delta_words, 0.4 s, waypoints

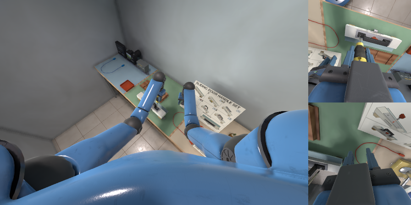R 248 791 469, 0 100 0, 97 0 -23, 40. L 30 676 445, 0 100 -1, -76 1 65, 33. Base. Camera 1684, 0 86 52, 100 0 0

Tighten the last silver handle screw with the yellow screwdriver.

R right 0 L down 7 away 1 cw 2 close 10 B500500500
